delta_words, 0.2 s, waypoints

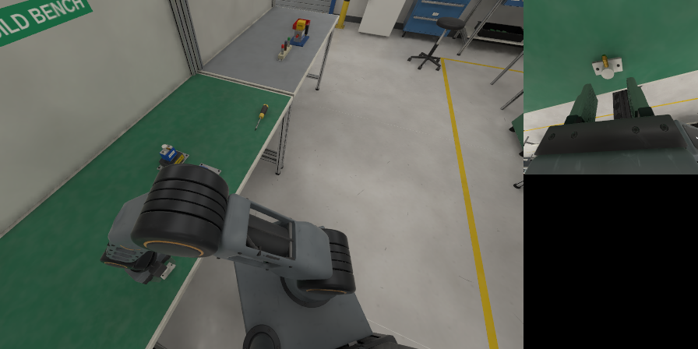R -309 671 111, 8 100 -5, 53 0 85, 48. Base. Camera 737, 0 82 57, 100 0 0

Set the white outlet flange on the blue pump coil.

R down 4 near 1 tipaway 0 B500500500
